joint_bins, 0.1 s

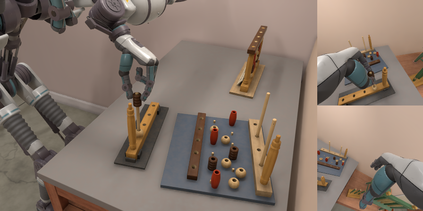R joints 130 64 -50 105 -98 107 -145, 644 -392 512, 0 0 -100, 100 0 0, 119, tips 21 -14 152, 30 130 154, 6 130 155. L joints 126 29 -89 125 52 -86 118, 642 -103 199, 9 -36 -93, -97 -22 -1, 10, tips 23 -37 153, 24 -78 155, 9 -56 79. Torso joints 376. Base. Camera 1012 -674 627, -38 73 -57, 89 46 0

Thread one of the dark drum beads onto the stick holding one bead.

128 128 128 128 128 128 128 255 128 128 128 128 128 128 128 128 128 124 128 124 128 121 130 130 0 128 128 128 128 128 128 128 128 128 128 128 128 128
